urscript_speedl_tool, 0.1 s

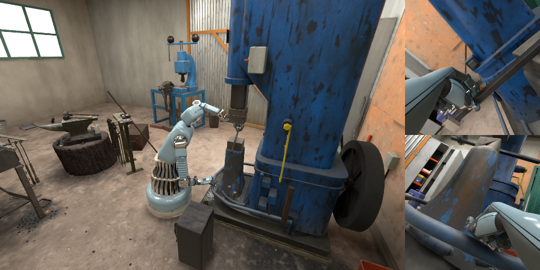R 132 1201 1523, 62 76 20, 78 -62 -8, 0, tips 42 103 97, 19 69 61, 5 63 68, -10 58 63, -22 57 57. L 376 732 1791, 16 99 2, -94 15 30, 11, tips 17 -74 127, 26 -101 127, 7 -101 127, -10 -64 57, -22 -62 51. Camera 1481, 0 40 91, 100 0 0

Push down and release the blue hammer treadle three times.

speedl(in_tool([-0.009, -0.027, 0.033, 0.00, 0.00, 0.00]), a=5) # right
rq_move(255) # right
set_thumb([0.000, 0.000, 0.000]) # right
set_index([0.000, 0.000, 0.000]) # right
set_middle([0.000, 0.000, 0.000]) # right
set_ring([0.000, 0.000, 0.000]) # right
set_little([0.000, 0.000, 0.000]) # right
speedl(in_tool([0.000, 0.000, 0.000, 0.00, 0.00, 0.00]), a=5) # left
rq_move(255) # left
set_thumb([0.000, 0.000, 0.000]) # left
set_index([0.000, 0.000, 0.000]) # left
set_middle([0.000, 0.000, 0.000]) # left
set_ring([0.000, 0.000, 0.000]) # left
set_little([0.000, 0.000, 0.000]) # left
